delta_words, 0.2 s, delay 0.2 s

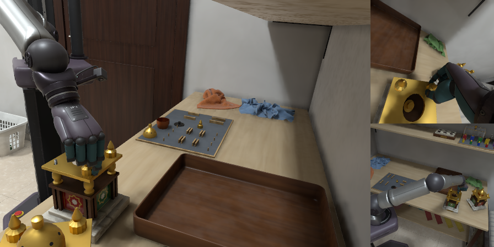R -176 303 484, 1 100 1, 74 0 -67, 8, tips 17 30 125, 16 62 126, 7 44 70, -9 40 63, -22 40 56. Camera 472, 3 37 93, 100 -8 0

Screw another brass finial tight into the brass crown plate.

R left 5 near 3 tipaway 0 open 8t499494500i499505500m500500500r500500500l500500500
